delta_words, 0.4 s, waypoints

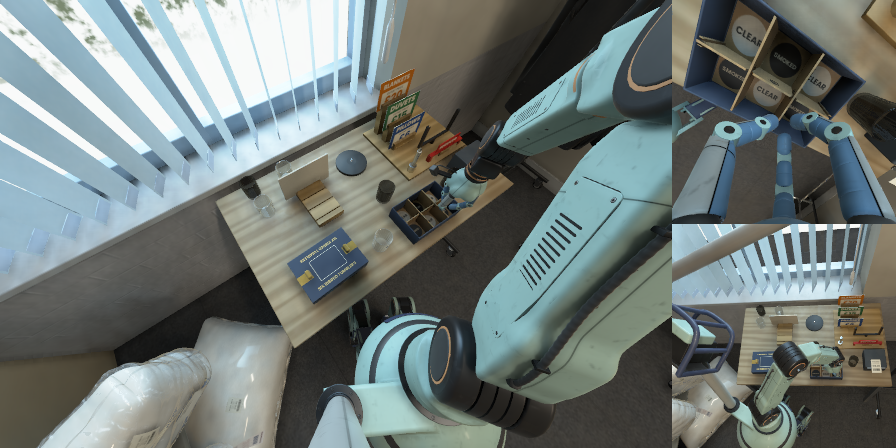R 340 597 342, -2 100 1, 81 1 58, 17, tips 0 -16 147, 14 8 147, -14 9 146. Base. Camera 690, 0 91 42, 100 0 0

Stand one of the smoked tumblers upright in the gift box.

R left 9 up 21 away 4 tipaway 2 ccw 1 tipright 1 open 48t500472500i525514500m475514500
